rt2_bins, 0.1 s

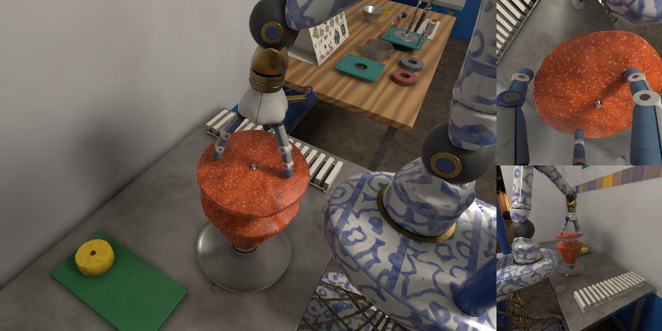R 387 120 327, 0 1 -100, -28 96 1, 142, tips 0 -82 147, 72 41 147, -71 41 146. Base. Camera 173 558 767, 33 -62 -71, -85 -53 7

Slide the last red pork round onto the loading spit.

0 128 128 125 128 128 128 0 128 128 128 128 128 128 128 128 128 128 128 128
